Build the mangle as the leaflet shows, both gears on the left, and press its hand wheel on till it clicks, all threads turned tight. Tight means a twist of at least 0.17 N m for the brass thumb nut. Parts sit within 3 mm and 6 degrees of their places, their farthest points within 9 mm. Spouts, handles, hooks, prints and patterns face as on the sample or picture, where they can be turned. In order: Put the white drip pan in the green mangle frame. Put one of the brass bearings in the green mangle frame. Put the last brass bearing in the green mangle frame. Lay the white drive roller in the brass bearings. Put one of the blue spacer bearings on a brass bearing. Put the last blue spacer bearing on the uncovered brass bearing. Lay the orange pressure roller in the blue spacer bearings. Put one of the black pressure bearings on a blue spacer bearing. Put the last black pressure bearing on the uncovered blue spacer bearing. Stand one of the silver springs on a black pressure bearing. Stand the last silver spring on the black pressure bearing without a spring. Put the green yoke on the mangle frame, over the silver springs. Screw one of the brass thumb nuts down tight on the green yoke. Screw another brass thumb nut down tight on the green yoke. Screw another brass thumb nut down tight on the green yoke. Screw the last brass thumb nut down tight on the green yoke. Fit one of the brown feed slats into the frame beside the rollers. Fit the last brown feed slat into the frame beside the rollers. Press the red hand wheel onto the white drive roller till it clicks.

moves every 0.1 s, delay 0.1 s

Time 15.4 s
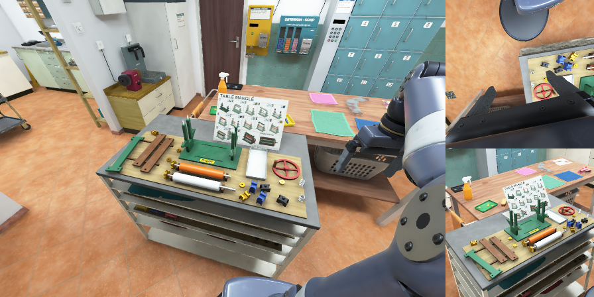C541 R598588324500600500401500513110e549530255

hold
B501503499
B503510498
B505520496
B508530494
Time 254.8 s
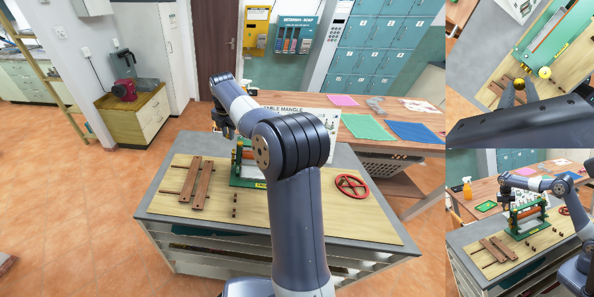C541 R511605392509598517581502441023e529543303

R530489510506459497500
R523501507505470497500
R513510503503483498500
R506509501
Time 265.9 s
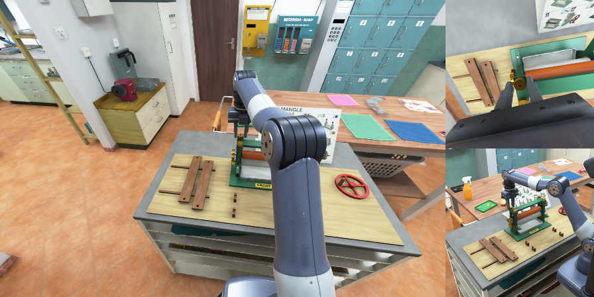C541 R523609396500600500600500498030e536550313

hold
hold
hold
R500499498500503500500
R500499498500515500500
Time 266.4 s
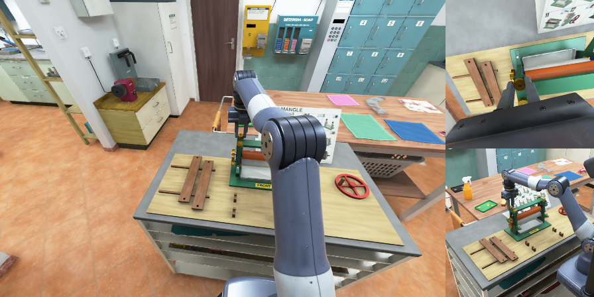C541 R523609396500600500600500498024e536550313

R500499498500530500490
R500499499500543500500
R500499499501552500500
R500499499501555500500
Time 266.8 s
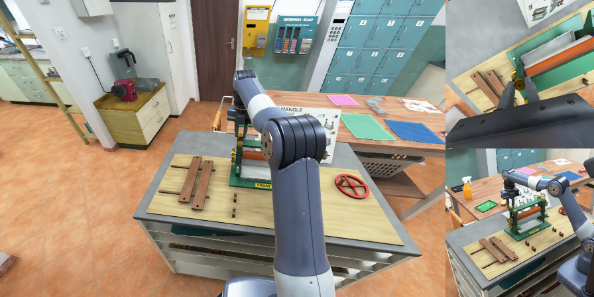C541 R523609396500600500591500459024e536550313

R500499499501554500500
R500499499501555500500
R500499499501555500500
R500499499501555500500
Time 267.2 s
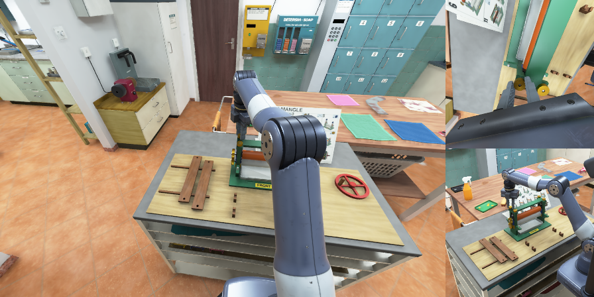C541 R523609396500600500532500405024e536550313

R500499499501555500500
R500499499501556500500
R500499499501556500500
R500499499501555500500
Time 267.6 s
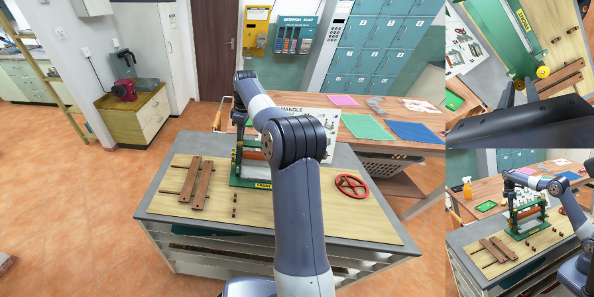C541 R523609396500600500451500413024e536550313

R500499500501555500500
R500499500501555499500
R500499500501555499500
R500499500501556499500
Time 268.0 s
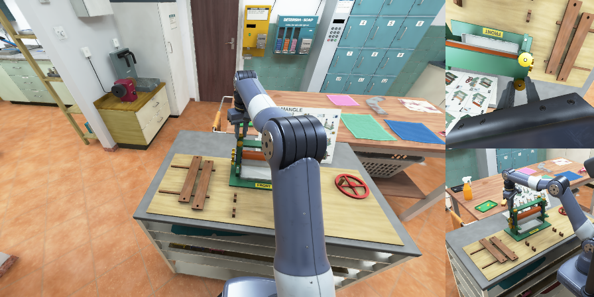C541 R523609396499600500403499476024e536550313

R500499500501556499500
R500499500501555499500
R501499500501556499500
R501499500501554499500
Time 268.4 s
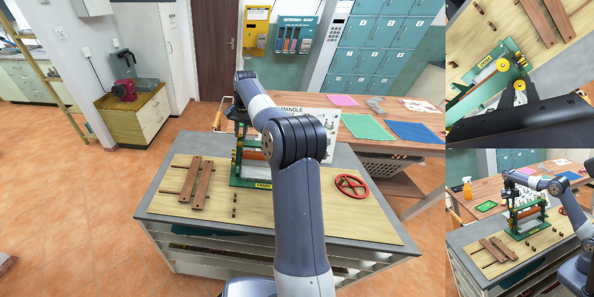C541 R523609396500600500418500557024e536550313

R501499499500555499500
R501499499500555500500
R501499499500556500500
R501499499500556500500
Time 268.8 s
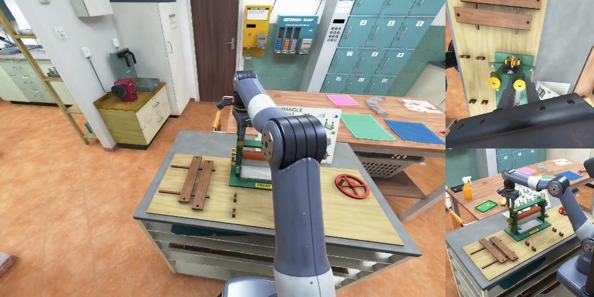C541 R523609396500600500486500599024e536550313

R501499499500556500500
R501499499500555500500
R501499499500553499500
R501499499500547499500
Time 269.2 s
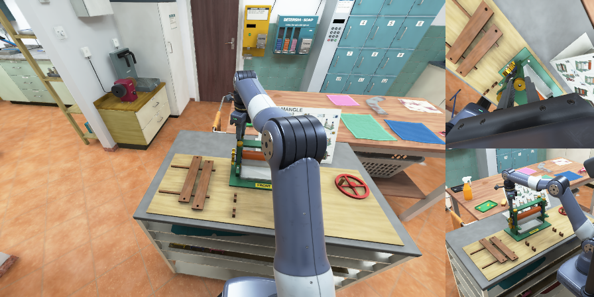C541 R523609396500600500564500577024e536550313

R501499499500538500500
R501499499501522500500
hold
R500499499500501500500
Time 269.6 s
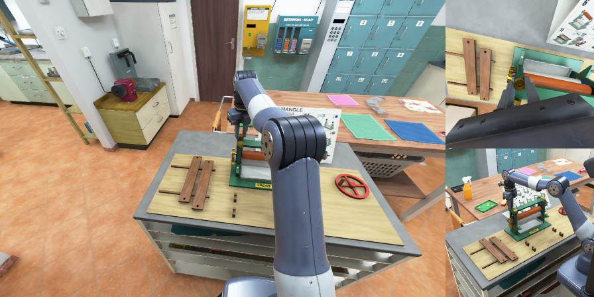C541 R523609396500600500594500533024e536550313

hold
hold
R501499499500500499510
R501499499500500499507
R500499498500500500500
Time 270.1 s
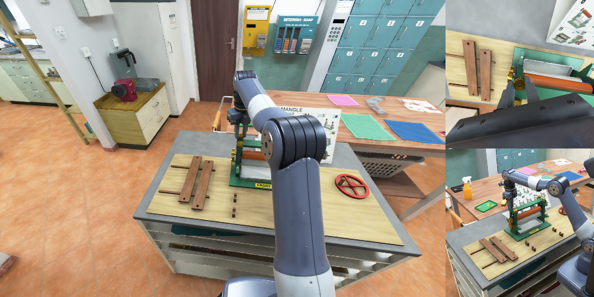C541 R523609397500600500595500532026e536550313

hold
R501499499500498500500
R501499499500485500500
R501500499500470500500
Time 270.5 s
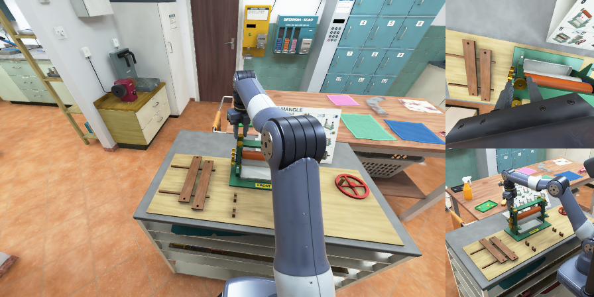C541 R523609396500600500594500533031e536550313

R501499499500457500500
R501499499500448500500
R501499498500446500500
R501499498500445500500
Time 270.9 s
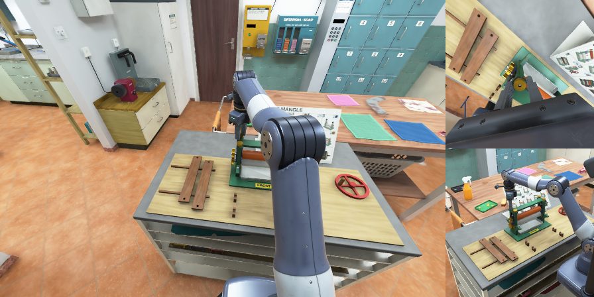C541 R523609397501600500559500580031e536550313

R501499499500444501500
R501499499500445501500
R501499499500444500500
R500499499500445500500
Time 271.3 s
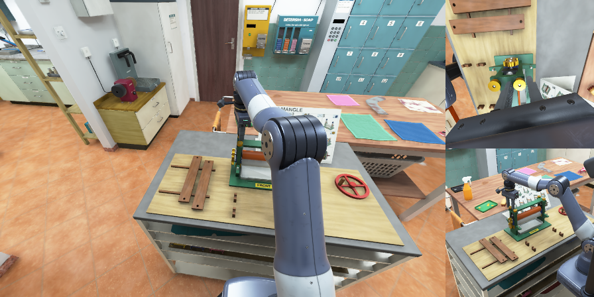C541 R523609396500600500481500598031e536550312

R500499499500446500500
R501499499500445500500
R501499499500445500500
R501499499500445500500
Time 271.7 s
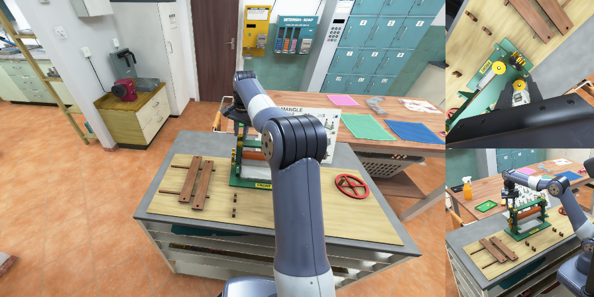C541 R523609396500600501415500553031e536549312

R501499498500445500500
R501499498500444500500
R501499499500445500500
R501499499500445500500
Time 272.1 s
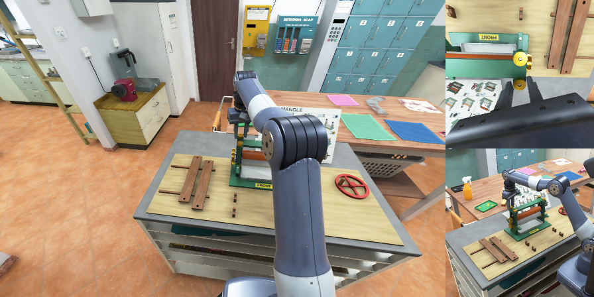C541 R523609396500600501404500473031e536549312

R500499499500445500500
R500499499500445500500
R501499499500445499500
R501500498500445499500
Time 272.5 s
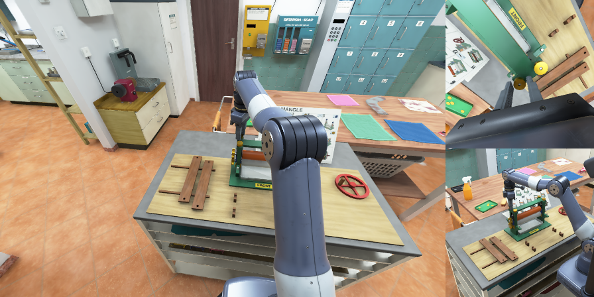C541 R523609397499600500456500410031e536550313

R500499498500445500500
R501499499500444500500
R501499499500446500500
R501499499500445500500
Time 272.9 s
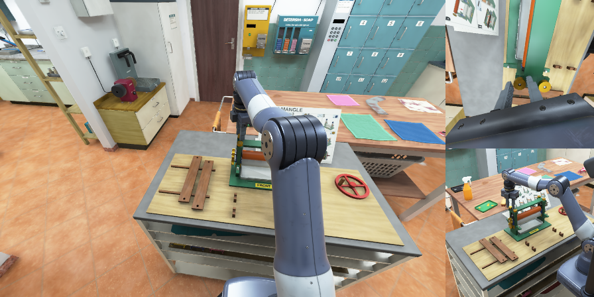C541 R523609396500600500537500407031e536550312

R501499499500444500500
R501499499500447500500
R501499499500453500500
R501499499500463500500
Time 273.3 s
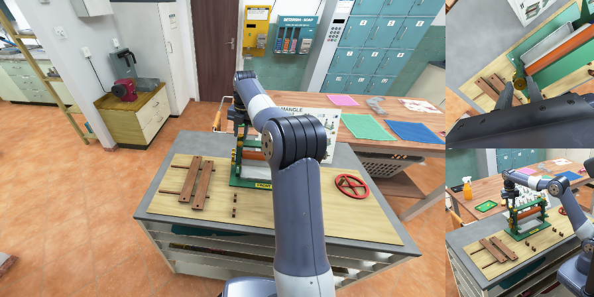C541 R523609396500600500593500463031e536550313

R501499498500478500500
hold
R500499499500499500500
R500499499500500500487
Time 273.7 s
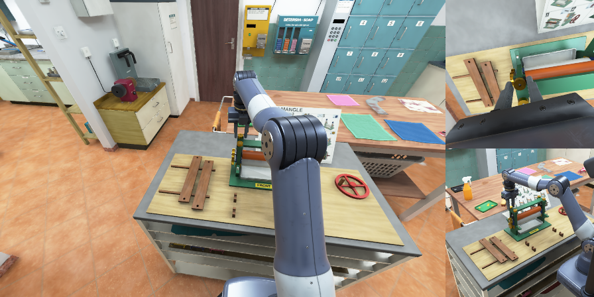C541 R523609396500600500600500498031e536549312

hold
hold
hold
R500499499500503500500
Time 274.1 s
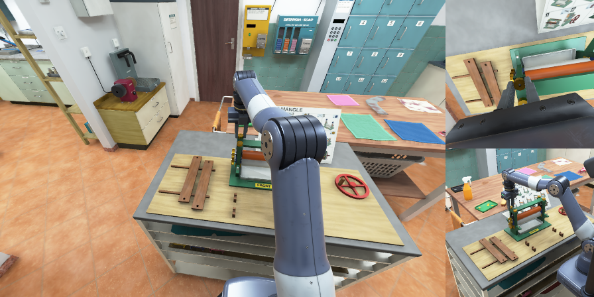C541 R523609396500600500600500498023e536550313

R500499499500515500492
R500499499500530500500
R500499499500543500504
R500499499501552500500
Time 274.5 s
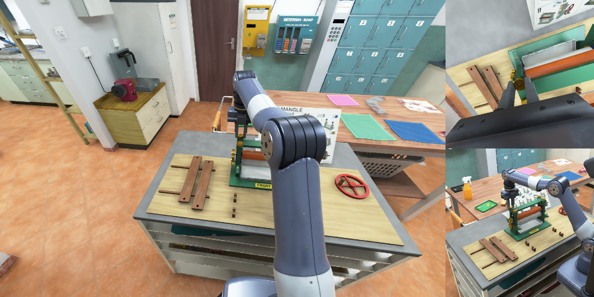C541 R523609396500600500597500476022e536550313

R500500499501555500500
R500500499500555500500
R500500499500556500500
R500499499501556500500
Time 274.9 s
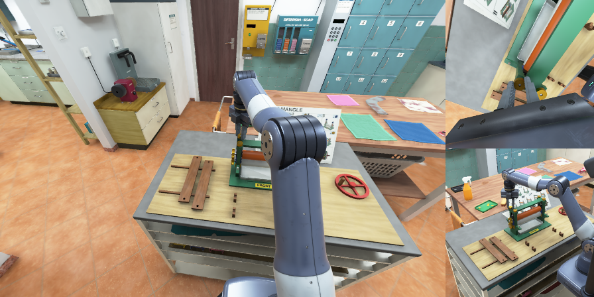C541 R523609396500600500551500414022e536550313

R500499499501556500500
R500500499501554500500
R500499499501555501500
R500499499501556501500
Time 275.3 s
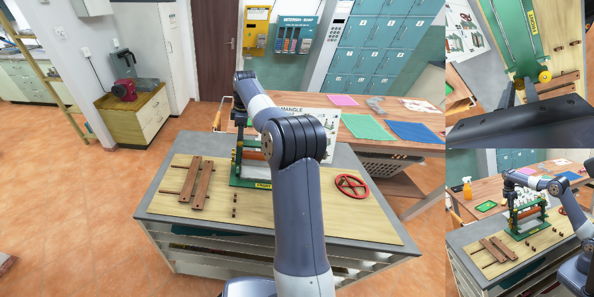C541 R523609396500600500471500404022e536550313

R500499499501555500500
R500499499501556500500
R500499499501554500500
R500499499501555500500
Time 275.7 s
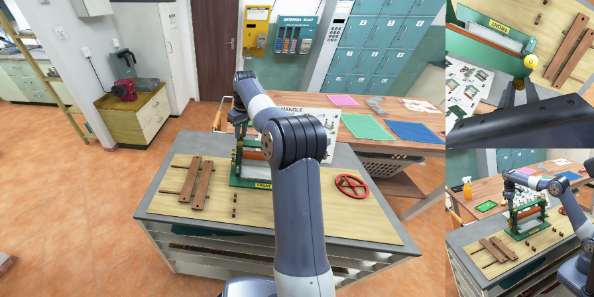C541 R523610396500600500410500457022e536550312

R500499499501556500500
R500499499501556500500
R500499499501555500500
R500499499500556500500
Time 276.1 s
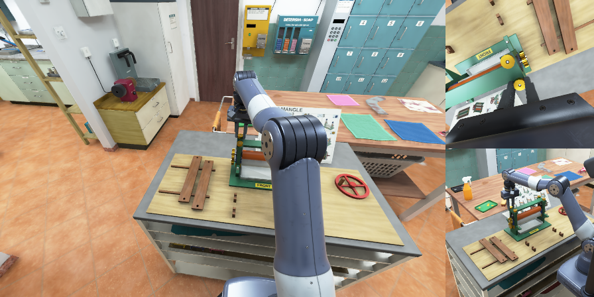C541 R523610396500600500407500538022e536550312

R500499499500556500500
R501499499501554500500
R501499499501555500500
R501499499500556500500
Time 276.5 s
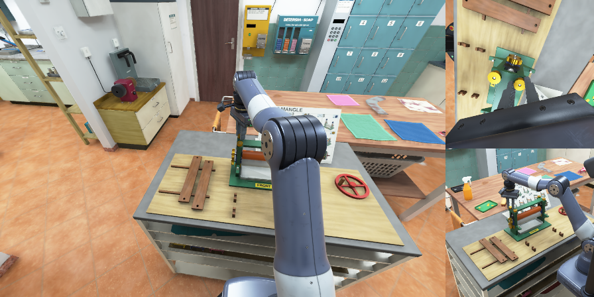C541 R523610396500600500465500594022e536550312

R500499499500555500500
R500499499501556500500
R500499499501556500500
R501499499500554500500
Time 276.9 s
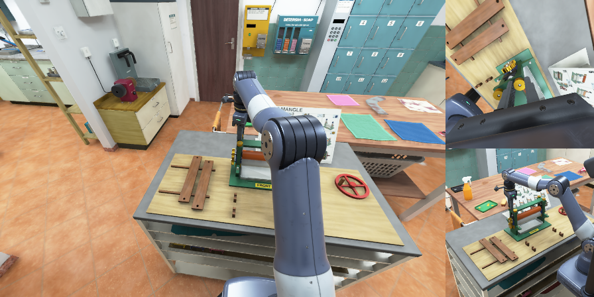C541 R523610396500600500546500589022e536550313

R501499499500547500500
R501499499500538500500
R500499499500522500500
hold
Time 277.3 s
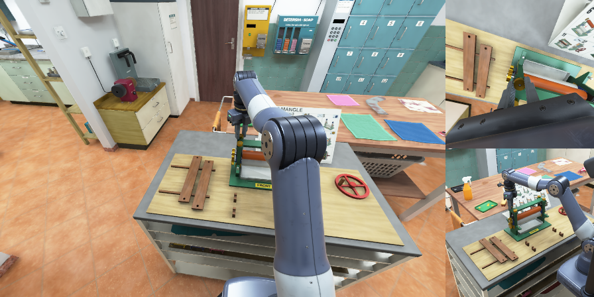C541 R523610396500600500593500538022e536550313

R500499499500501500500
hold
R500499499500500500510
R500499499500500500508
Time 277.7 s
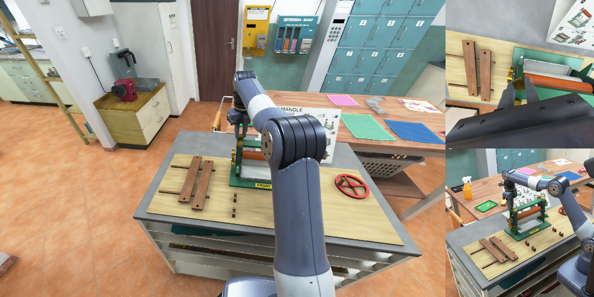C541 R523610396500600500595500532022e536550313

hold
hold
R501499498500498500500
R501499498500489500500
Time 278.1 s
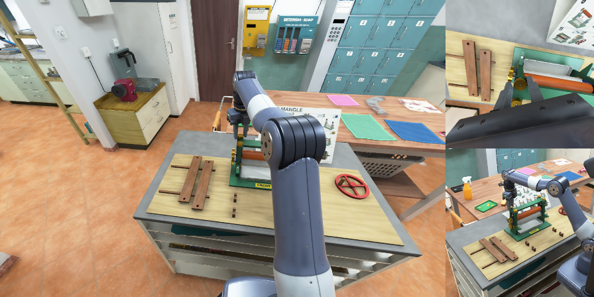C541 R523610396500600500595500532032e536550313

R501499499500477500500
R501499499500463500500
R501500499500452500500
R501499499500447500500
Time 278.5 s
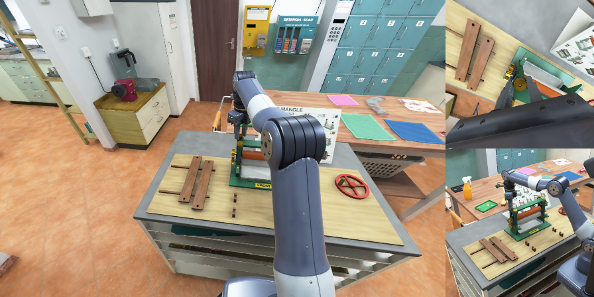C541 R523610396500600500573500569030e536550313

R501499499500447500500
R501499499500447501500
R501499498500445501500
R501499499500446500500
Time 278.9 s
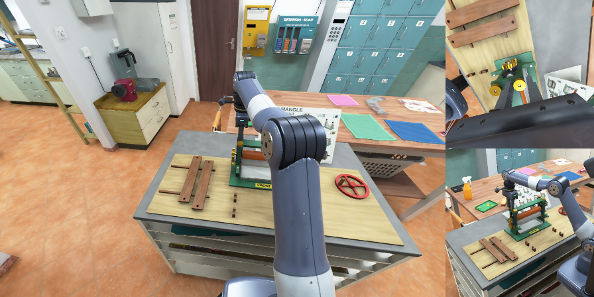C541 R523610396500600500502500600030e536550313

R501499499500445500500
R500499499500446500500
R501499498500446500500
R501499498500446500500
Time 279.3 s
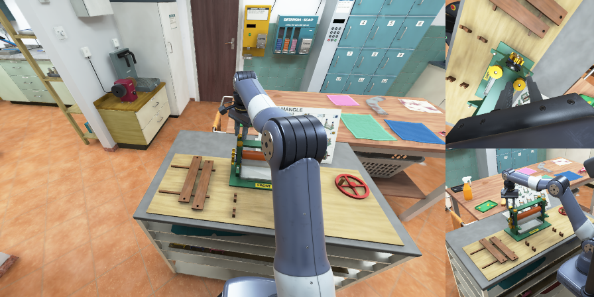C541 R523610396500600501428500570030e536550312

R501499499500446500500
R501499499500447500500
R501499499500446500500
R501499499500446500500
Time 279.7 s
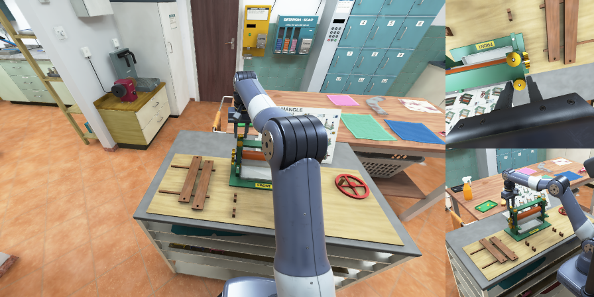C541 R523610396500600501400500496030e536549312

R500499499500446500500
R500499499500446500500
R501499499500448500500
R501499498500458500500
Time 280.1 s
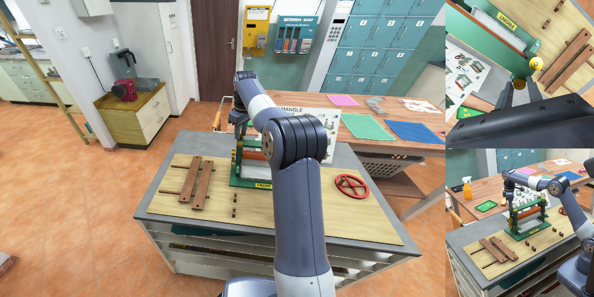C541 R523610397499600501434500425030e536550312

R501499498500469500500
R500499499500483500500
hold
hold
